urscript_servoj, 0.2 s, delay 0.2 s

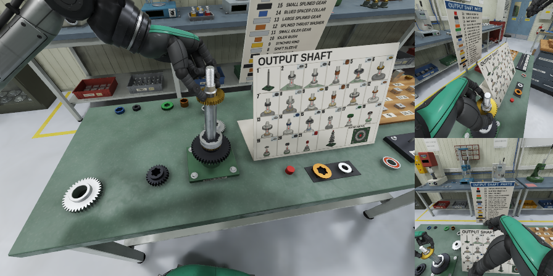R joints 124 69 -61 93 -71 86 -132, 502 -259 461, 0 61 -79, 100 0 0, 96, tips 15 -12 123, 21 106 124, 4 106 125, -13 107 122, -28 104 102. L joints 85 54 -50 118 95 -67 49, 473 41 263, -27 -55 -79, -91 42 2, 24, tips 14 -20 124, 15 -73 125, 6 -45 62, -10 -43 56, -22 -41 51. Torso joints 155. Base. Camera 192 9 432, 66 9 -75, 11 -99 -3
servoj([2.1708, 1.1988, -1.0672, 1.6250, -1.2349, 1.4985, -2.3119]) # right
rq_move(0) # right
set_thumb([0.015, -0.012, 0.123]) # right
set_index([0.021, 0.106, 0.124]) # right
set_middle([0.004, 0.106, 0.125]) # right
set_ring([-0.013, 0.107, 0.122]) # right
set_little([-0.028, 0.104, 0.102]) # right
servoj([1.4875, 0.9358, -0.8663, 2.0570, 1.6512, -1.1726, 0.8595]) # left
rq_move(192) # left
set_thumb([0.014, -0.020, 0.124]) # left
set_index([0.015, -0.073, 0.125]) # left
set_middle([0.006, -0.045, 0.062]) # left
set_ring([-0.010, -0.043, 0.056]) # left
set_little([-0.022, -0.041, 0.051]) # left
set_torso([0.155])
set_base([0.000, 0.000, 0.0000])

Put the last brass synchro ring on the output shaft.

servoj([1.3052, 0.9938, -0.9201, 2.1168, 1.5392, -1.0189, 0.7978]) # left
rq_move(232) # left
set_thumb([0.016, -0.036, 0.120]) # left
set_index([0.017, -0.057, 0.121]) # left
set_little([-0.021, -0.041, 0.051]) # left
